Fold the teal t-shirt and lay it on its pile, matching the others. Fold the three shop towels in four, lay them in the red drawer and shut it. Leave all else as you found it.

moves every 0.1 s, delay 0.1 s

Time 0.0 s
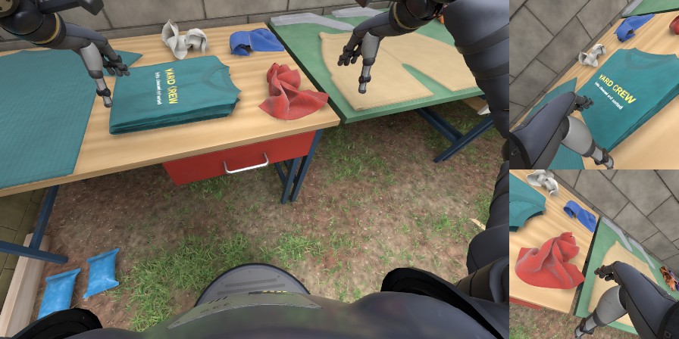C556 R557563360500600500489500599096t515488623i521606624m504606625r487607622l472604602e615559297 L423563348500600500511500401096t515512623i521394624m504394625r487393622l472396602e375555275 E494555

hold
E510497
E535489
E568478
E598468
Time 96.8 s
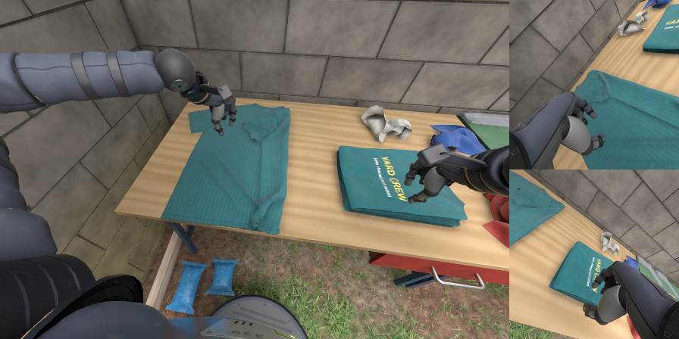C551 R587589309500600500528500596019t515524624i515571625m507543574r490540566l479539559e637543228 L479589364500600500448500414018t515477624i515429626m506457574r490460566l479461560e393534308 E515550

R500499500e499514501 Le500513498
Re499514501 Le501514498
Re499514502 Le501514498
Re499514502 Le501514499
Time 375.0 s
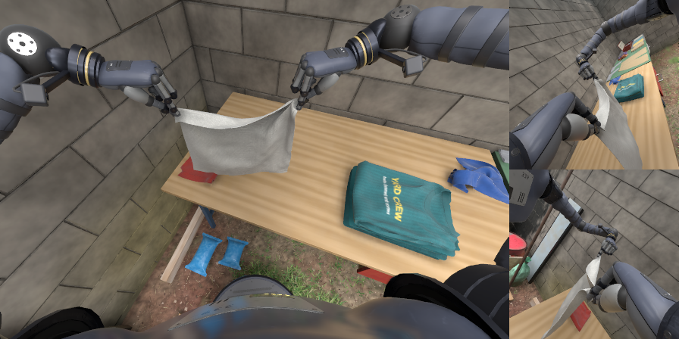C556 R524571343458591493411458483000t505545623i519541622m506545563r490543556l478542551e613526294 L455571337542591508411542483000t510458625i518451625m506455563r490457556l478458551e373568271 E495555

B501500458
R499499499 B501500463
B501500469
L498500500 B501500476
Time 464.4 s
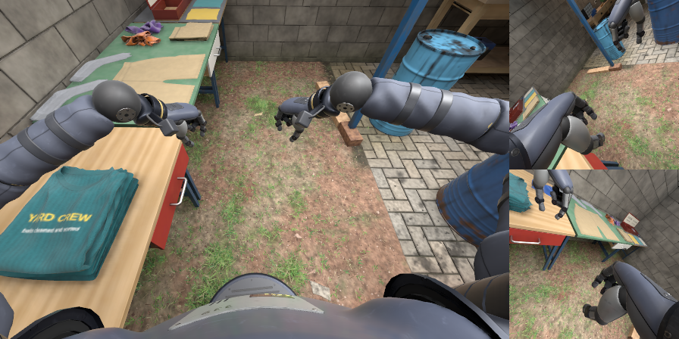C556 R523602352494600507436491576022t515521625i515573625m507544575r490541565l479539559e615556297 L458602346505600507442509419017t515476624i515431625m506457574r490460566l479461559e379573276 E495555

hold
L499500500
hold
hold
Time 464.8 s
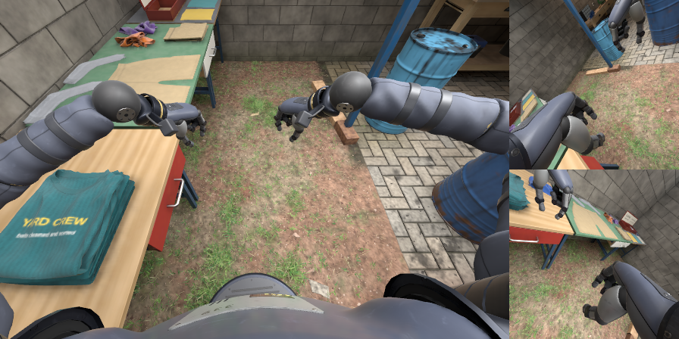C556 R523602352494600507436491576022t515521625i515573625m507544575r490541565l479539559e615556297 L458602347505600507442509419017t515476624i515431625m506457574r490460566l479461559e379573276 E495555

hold
B501500500
B505500500
B512500500
B519500500
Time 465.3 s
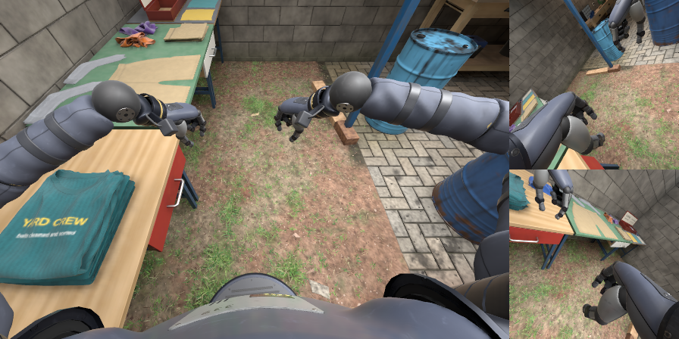C555 R523602352494600507436491576022t515521625i515573625m507544575r490541565l479539559e615556298 L458602347505600507442509419017t515476624i515431625m506457574r490460566l479461559e378573277 E495555

B526500499
B533500499
B539500499
B545500499
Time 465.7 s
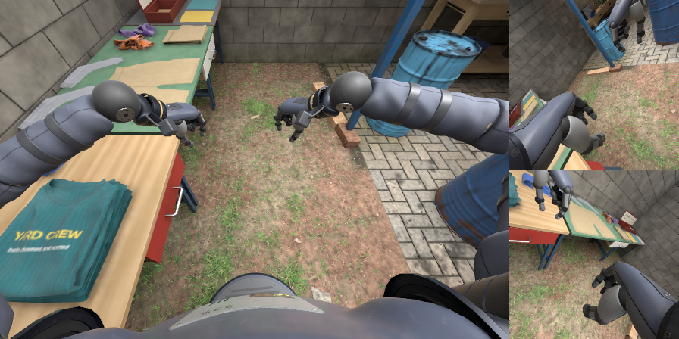C555 R523602352494600507436491576022t515521625i515573625m507544575r490541565l479539559e615556298 L458602347505600507442509419017t515476624i515431625m506457574r490460566l479461559e378573276 E495555

B550500499
B555500499
B559500499
B562500499
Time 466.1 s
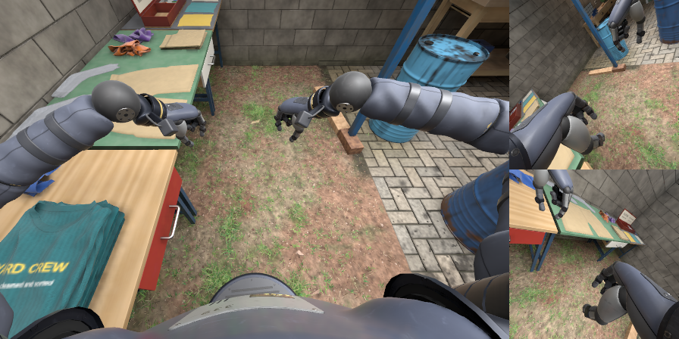C555 R523602352494600507436491576022t515521625i515573625m507544575r490541565l479539559e615556298 L458602347505600507442509419017t515476624i515431625m506457574r490460566l479461559e379573276 E495555

B565500499
B568500499
B570500499
B571500499
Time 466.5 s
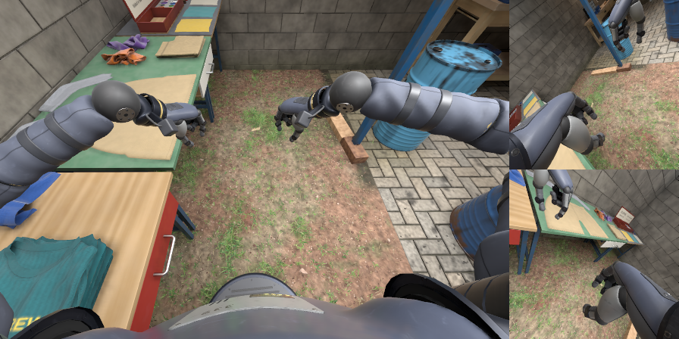C555 R523602352494600507436491576022t515521625i515573625m507544575r490541565l479539559e615556298 L458602347505600507442509419017t515476624i515431625m506457574r490460566l479461559e378573276 E495555

B572500499
B571500499
B570500499
B568500499
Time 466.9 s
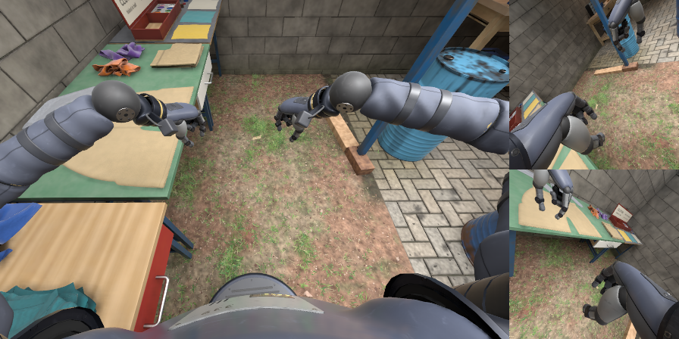C556 R523602352494600507436491576022t515521625i515573625m507544575r490541565l479539559e615556297 L458602347505600507442509419017t515476624i515431625m506457574r490460566l479461559e379573276 E495555

B565500499
B562500499
B558500499
B554500499
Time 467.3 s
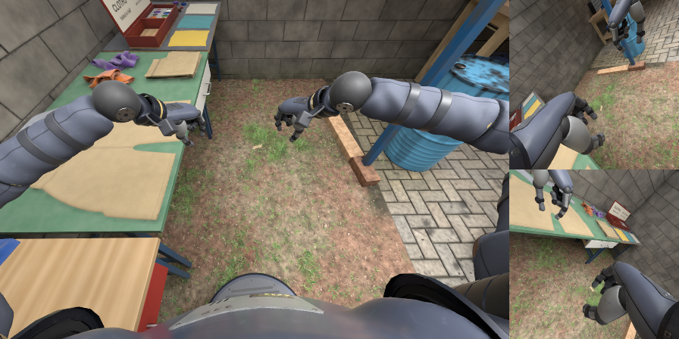C556 R523602352494600507436491576022t515521625i515573625m507544575r490541565l479539559e615556297 L458602346505600507442509419017t515476624i515431625m506457574r490460566l479461559e379573276 E495555

B549500499
B544500499
B538500500
B531500500
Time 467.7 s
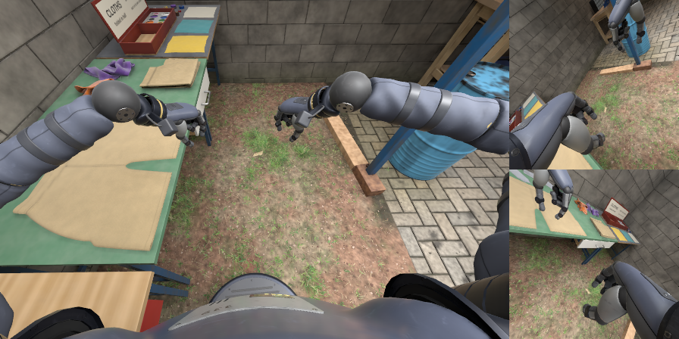C556 R523602352494600506436491576022t515521625i515573625m507544575r490541565l479539559e615556297 L458602346505600507442509419017t515476624i515431625m506457574r490460566l479461559e379573276 E495555

B525500500
B518500500
B511500500
hold
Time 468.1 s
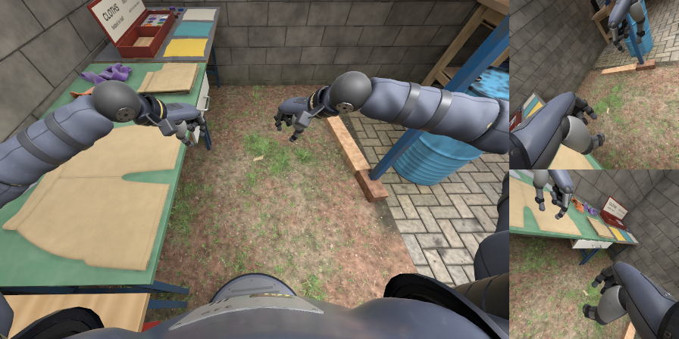C556 R523602352494600506436491576022t515521625i515573625m507544575r490541565l479539559e615556297 L458602346505600507442509419017t515476624i515431625m506457574r490460566l479461559e379573276 E495555

B501500504
B500500511
B500500519
B501500526
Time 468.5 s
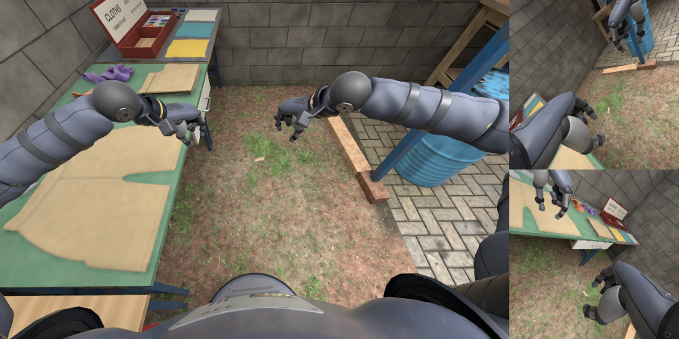C555 R523602352494600507436491576022t515521625i515573625m507544575r490541565l479539559e614556298 L458602347505600507442509419017t515476624i515431625m506457574r490460566l479461559e378573276 E495555

L498500500 B501500533
R499500500 B501500540
B501500547
B501500553
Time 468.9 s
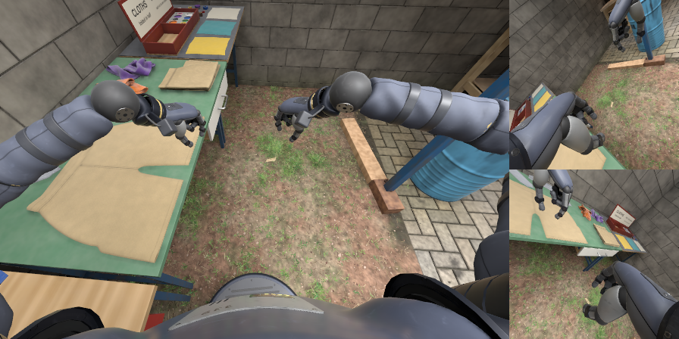C556 R522602352494600507436491576022t515521625i515573625m507544575r490541565l479539559e615556297 L457602346505600507442509419017t515476624i515431625m506457574r490460566l479461559e378573276 E495555

R499500500 B501500558
B502500563
R499500500 L499500500 B502500567
B502500571
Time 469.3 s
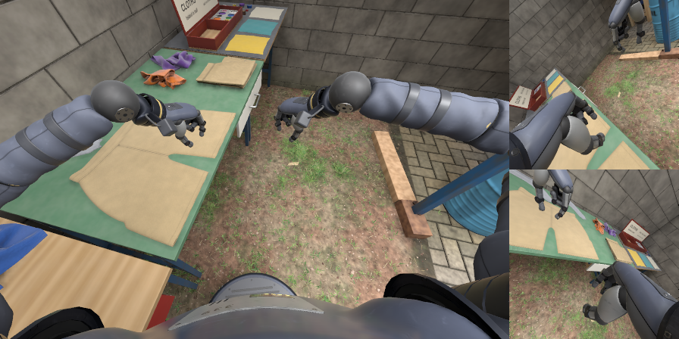C556 R522602352494600507436491576022t515521625i515573625m507544575r490541565l479539559e615556298 L457602346505600507442509419017t515476624i515431625m506457574r490460566l479461559e378573276 E495555

L499500499 B502500575
R499499499 B502500578
B502500580
B502500582
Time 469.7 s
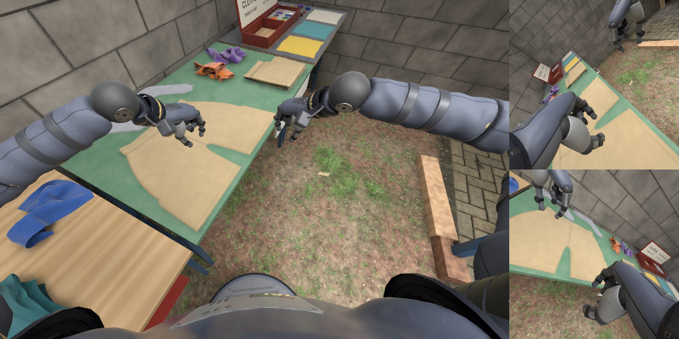C556 R522602352494600507436491576022t515521625i515573625m507544575r490541565l479539559e614556298 L457602346505600507442509419017t515476624i515431625m506457574r490460566l479461559e378573275 E495555

B502500583
B502500583
B502500582
B502500581
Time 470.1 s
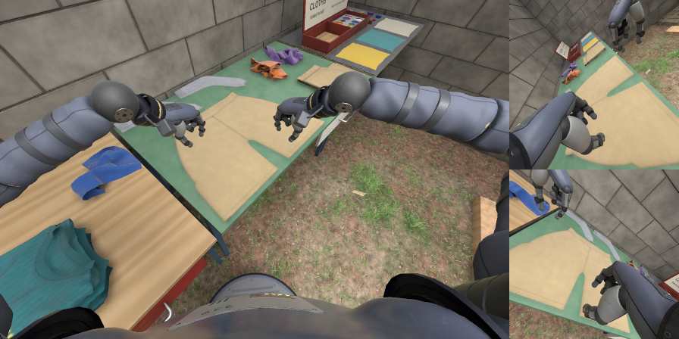C556 R522602352494600507436491576022t515521625i515573625m507544575r490541565l479539559e614556298 L457602346505600507442509419017t515476624i515431625m506457574r490460566l479461559e378573275 E495555

B502500579
B502500576
B502500573
B502500569
